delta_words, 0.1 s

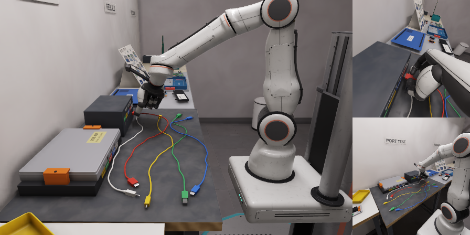R -173 376 1050, -40 92 0, 1 0 100, 4, tips 25 48 155, 25 83 157, 9 64 89, -14 61 79, -31 59 72. Base. Camera 417, 0 35 94, 100 0 0

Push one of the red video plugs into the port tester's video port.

R left 3 close 4t502517493i503484491m500500500r500500499l501500501 B500500500
